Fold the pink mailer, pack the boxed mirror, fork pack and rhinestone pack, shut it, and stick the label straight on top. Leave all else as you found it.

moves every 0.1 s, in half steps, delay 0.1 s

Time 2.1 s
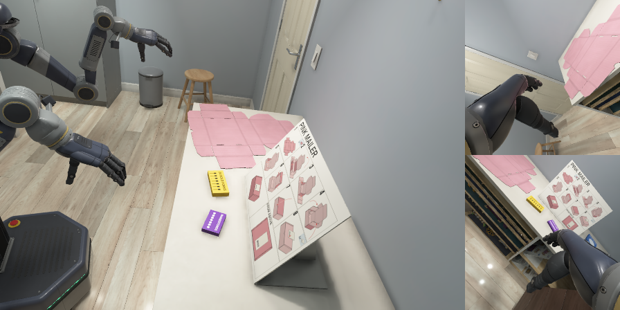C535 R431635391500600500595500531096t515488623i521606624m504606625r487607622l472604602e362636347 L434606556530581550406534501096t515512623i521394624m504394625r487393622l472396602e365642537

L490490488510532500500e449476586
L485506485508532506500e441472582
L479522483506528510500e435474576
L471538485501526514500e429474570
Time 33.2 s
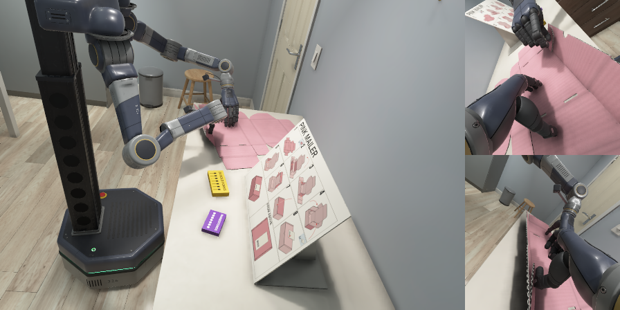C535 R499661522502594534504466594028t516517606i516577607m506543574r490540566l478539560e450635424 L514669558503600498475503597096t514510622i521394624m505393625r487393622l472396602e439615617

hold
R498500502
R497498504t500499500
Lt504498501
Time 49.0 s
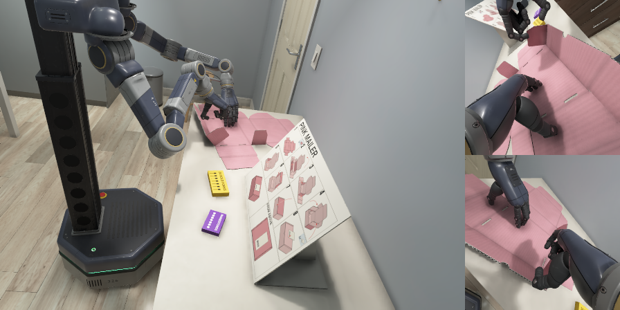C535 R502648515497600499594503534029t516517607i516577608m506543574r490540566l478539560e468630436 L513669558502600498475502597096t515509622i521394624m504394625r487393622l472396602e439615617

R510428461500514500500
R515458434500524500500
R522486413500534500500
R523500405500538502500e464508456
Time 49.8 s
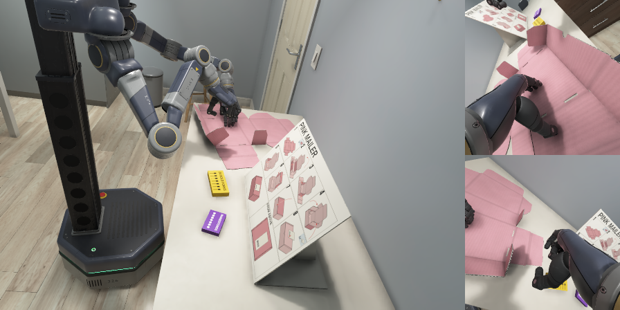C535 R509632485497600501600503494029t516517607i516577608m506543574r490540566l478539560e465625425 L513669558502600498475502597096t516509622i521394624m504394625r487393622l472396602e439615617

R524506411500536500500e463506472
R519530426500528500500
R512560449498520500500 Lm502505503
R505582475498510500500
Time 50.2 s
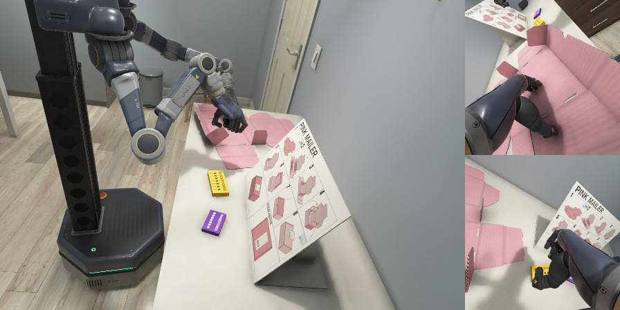C535 R514635466497600502595503468029t516517607i516577608m506543574r490540566l478539560e456627419 L513669558502600498475502597096t516509622i521394624m504394625r487393622l472396602e439615617

R501594494e435540507
R500598502e439534510
R500590502
R500554502
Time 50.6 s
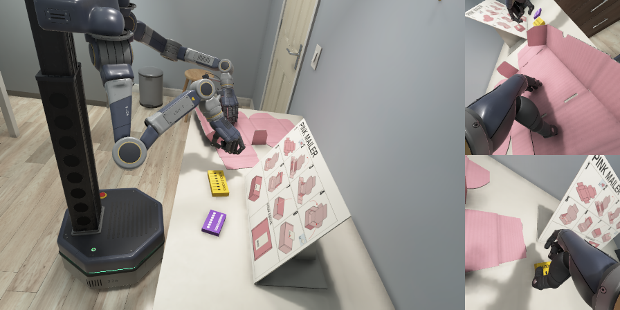C535 R515655463497600501593503464029t516517607i516577608m506543574r490540566l478539560e442636421 L513669558502600498475502597096t516508622i521394624m504393625r487393622l472396602e439615617

R500518502
hold
hold
hold
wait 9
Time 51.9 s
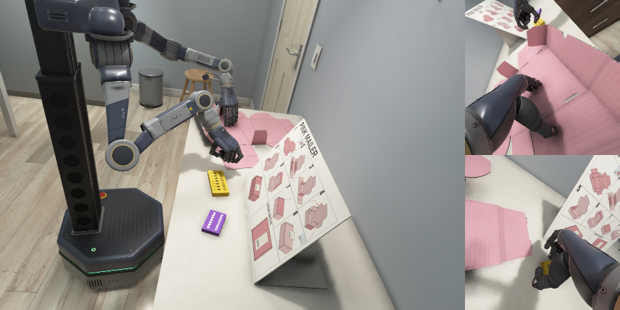C535 R515662463498600501593503464029t516517607i516577608m506543574r490540566l478539560e437639422 L513669558502600498475502597096t516508622i521394624m504394625r487393622l472396602e439615617

hold
Lm501506502
Lt502500500
hold
hold
Lm502505502
hold
Lt503500500
Lm502505503
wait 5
R520524500500494500500
R538548502500488500500
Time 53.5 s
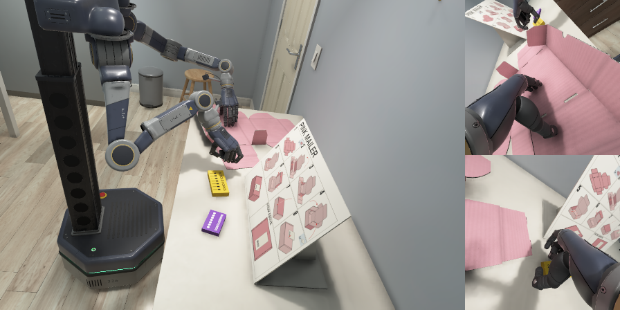C535 R515662463498600501593503464029t516517607i516577608m506543574r490540566l478539560e437639422 L513669558502600498476502597096t516509622i521394624m504394625r487393622l472396602e439615617

R530546504
R513532509
R502526511 Lm502506503
R498524512e495504503
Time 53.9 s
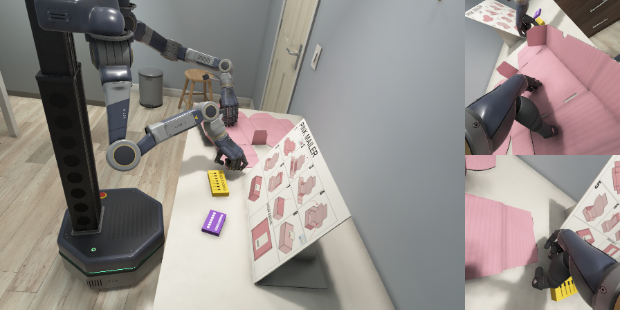C535 R520672464497600501595503469029t516517607i516577608m506543574r490540566l478539560e437640424 L513669558502600498475502597096t516509622i521394624m504393625r487393622l472396602e439615617

R494516519
R493504523
R494494519
R496486511
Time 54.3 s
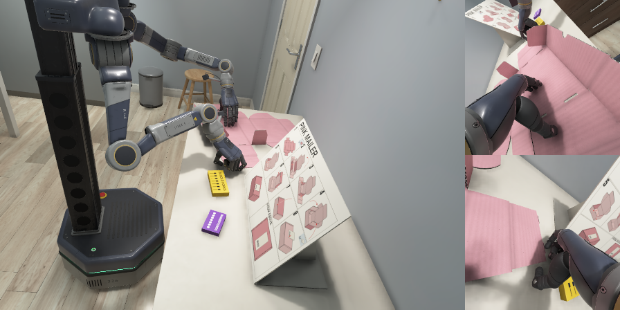C535 R520674467498600500595502468029t516517607i516578607m506543574r490540566l478539560e437641425 L513669558502600498475502597096t516509622i521394624m504394625r487393622l472396602e439615617

R498490510
R501502506i501497499
R503504496i501496499 Lm502505502
R504502489
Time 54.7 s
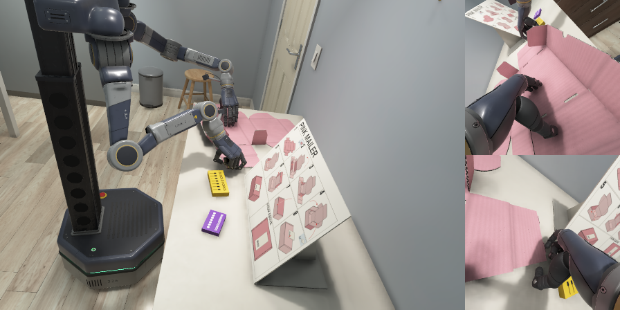C535 R519672467498600501595502468030t516517607i516580608m506543574r490540566l478539560e438641425 L513669558502600498475503597096t516509622i521394624m504394625r487393622l472396602e439616617

R502506488i501496499
R501512496i500500499
R498508510i500501500
R494504521i499502501
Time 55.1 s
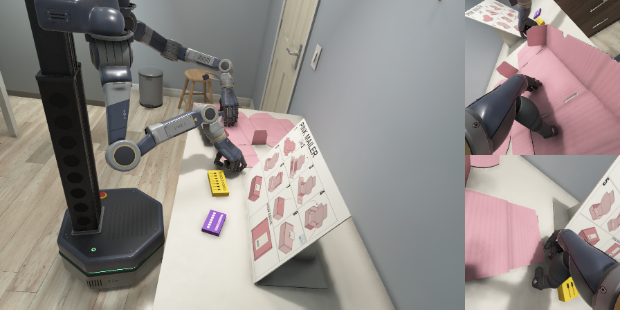C535 R520674465498600501595502469028t516517607i517575607m506543574r490540566l478539560e437641425 L513669558502600498475502597096t516509622i521394624m504394625r487393622l472396602e439615617

R494504517
R496502511
R498496508 Lm502505503
R499486506i500499501
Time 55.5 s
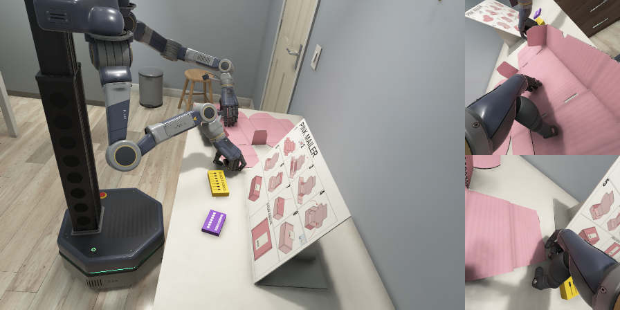C535 R519673467498600501595502468029t516517607i516578607m506543574r490540566l478539560e437641425 L513669558502600498475502597096t516509622i521394624m504394625r487393622l472396602e439615617

R499472506e516488491
R498464508i500498500
R497456514
R496448518i501497499
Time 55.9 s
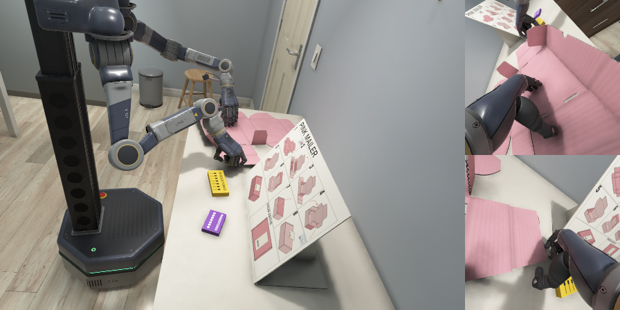C535 R519669467498600501595502468030t516517607i516579608m506543574r490540566l478539560e440640424 L513669558502600498475502597096t516509622i521394624m504394625r487393622l472396602e439615617

R492440527500494500500
R489438534500490500500e547478497
R488438540500486502500i501497499
R487440546500484502500
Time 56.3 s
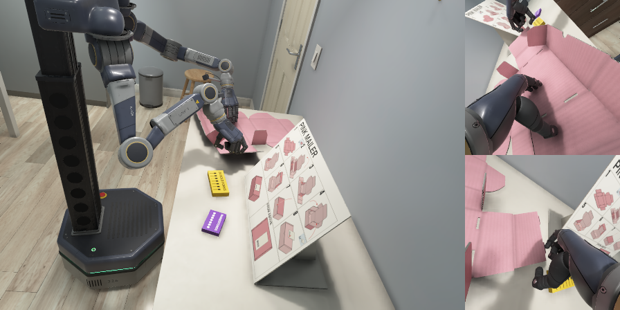C535 R518656472498600501596502471029t516517607i516578608m506543574r490540566l478539560e447636424 L513669558502600498475502597096t516509622i521394624m504394625r487393622l472396602e439615617

R483444552500484500500
R481452555500482500500
R479462561502478502500e548478516
R479470563502476502500e545478519 Lm502504502
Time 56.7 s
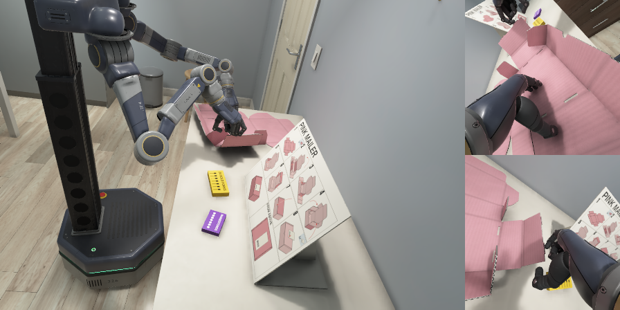C535 R514643483498600500599502484029t516517607i516577607m506543574r490540566l478539560e461630427 L513669558502600498475502597096t516509622i521394624m504394625r487393622l472396602e439615617

R479478565500476500500i500497500e540484524
R478488567500476500500e533488529
R478500567500474502500
R479510563500472502500
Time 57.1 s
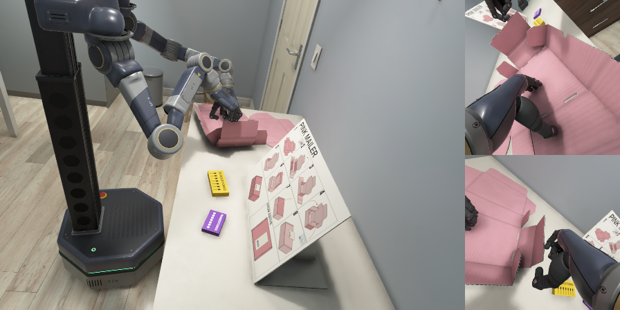C535 R510639495498600500600502500028t516517607i516575607m506543574r490540566l478539560e467628431 L513669558502600498475502597096t516509622i521394624m504393625r487393622l472396602e439615617

R483518556500472500500i500501501
R485526552502472500500 Lm502505503
R487532544502472500500i500502501
R489538534500472500500e489508496
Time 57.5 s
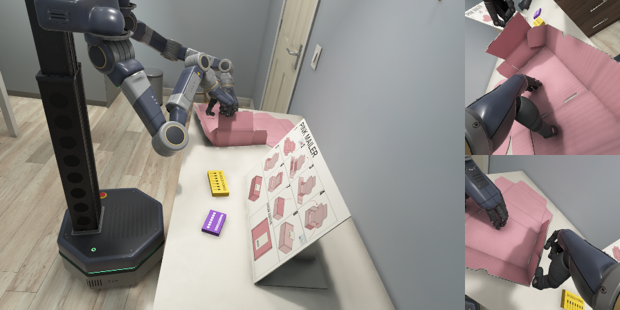C535 R506642508497600499598503521028t516517607i516575608m506543574r490540566l478539560e469629436 L513669558502600498475502597096t516509622i521394624m504393625r487393622l472396602e439615617

R493540523500476500500i500502500e486508489
R497536514502482500500
R498522508502490500500
hold
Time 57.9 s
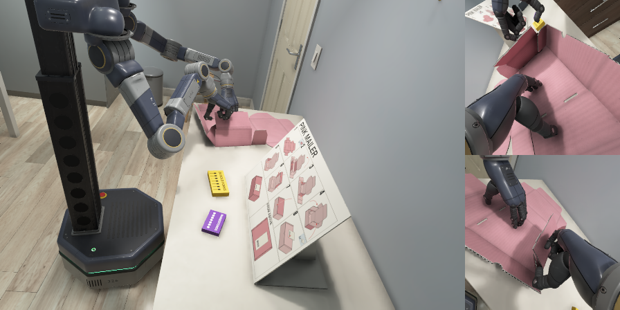C535 R505650514498600499592503538028t516517607i516576607m506543574r490540566l478539560e466631434 L513669558502600498475502597096t516508622i521394624m504393625r487393622l472396602e439615617

hold
Ri499502501
hold
hold
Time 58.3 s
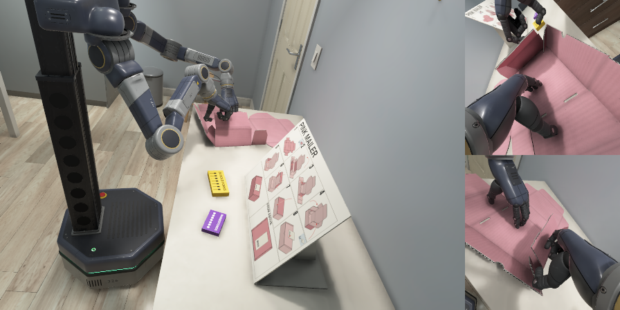C535 R505651514498600499592502540028t516517607i516576607m506543574r490540566l478539560e465631434 L513669558502600498475502597096t516508622i521394624m504393625r487393622l472396602e439615617

hold
hold
Lm502505502
hold
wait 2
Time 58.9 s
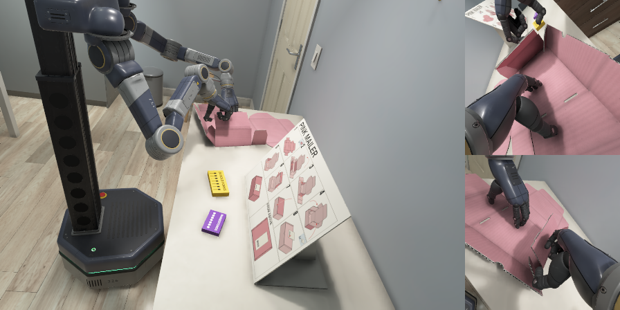C535 R505651514498600499592502540029t516517607i516577607m506543574r490540566l478539560e465631434 L513669558502600498475502597096t516509622i521394624m504393625r487393622l472396602e439615617

hold
Lm501506502
hold
hold
hold
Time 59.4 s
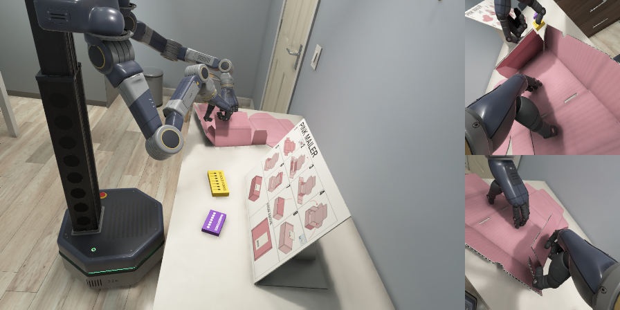C535 R505651514498600499592502539029t516517607i516577607m506543574r490540566l478539560e465631434 L513669558502600498476502597096t516509622i521394624m504394625r487393622l472396602e440615617

R513470476500504498500 Lt503498501i500502501m502508503r500502500l500501501
R526440450501506496500
R538438442501500496500i500501501
R543450450500490500500i500500501 Lm502509503
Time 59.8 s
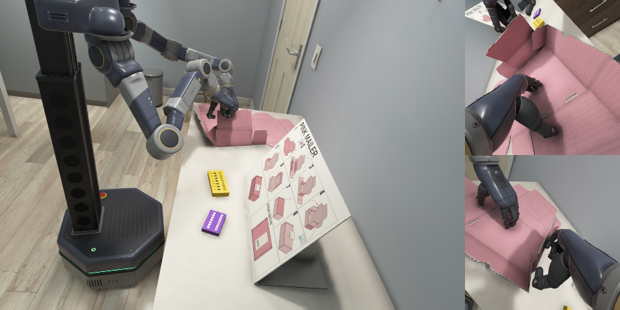C535 R510641506500600500593500538029t516517607i516578608m506543574r490540566l478539560e466628430 L513669558502600499476502597096t516509622i521396625m504394625r488395622l472397603e440615617

R532466474500474500500i500499500e506470471
R518480502500458500500e506474479 L489524504
R512486521500450500500i500499499e512478492 L489488504m502510503
R511488529500448500500e518480500 L484446509509500506500
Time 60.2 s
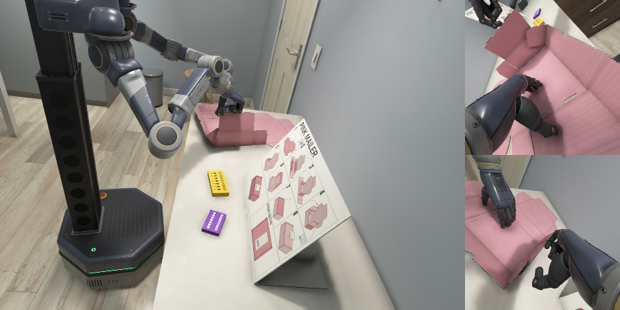C535 R515636503500600500581500558029t516517607i516577608m506543574r490540566l478539560e467623425 L513669558501600499476501597096t517508623i521396625m504394625r488395622l472397603e439615617

R506488530500448500500e521480506 L471422525502486500500t498502501m501504501
R502488529502454498500e520482510 L450424543496472497500t497503501m499495498
R498492518502472498500 L437436557493466496500m498493498
L433446560491462496500
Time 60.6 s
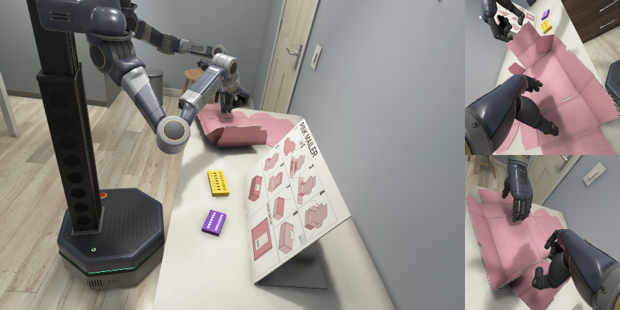C535 R517634510500600500555500584029t516517607i516577608m506543574r490540566l478539560e472618426 L503652567502600498459503591096t516510624i521396625m505399626r488395622l472397603e426611628

R500500500 L430458551489460496500t499500500m499497499e387514534
L426470534487460493500e382522519
L420496502484460489500e367550491
L418518473481460482500e356574456
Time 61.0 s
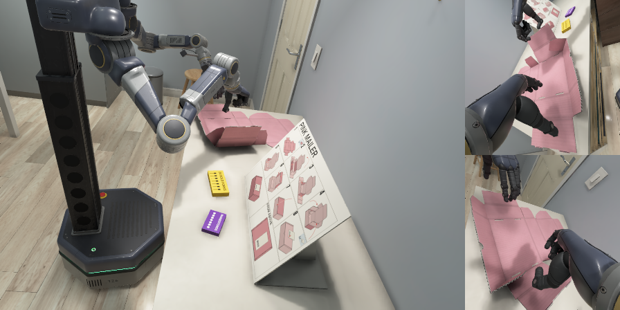C535 R517634510500600500554500584029t516517607i516577608m506543574r490540566l478539560e472618426 L490646574509599491436513576096t515510624i521396625m504396625r487395622l472397603e406615633

L423522458480462480500e357564440
L429520457482466480500e366528444
L449514467488476487500e405502464
L477506485495490495500
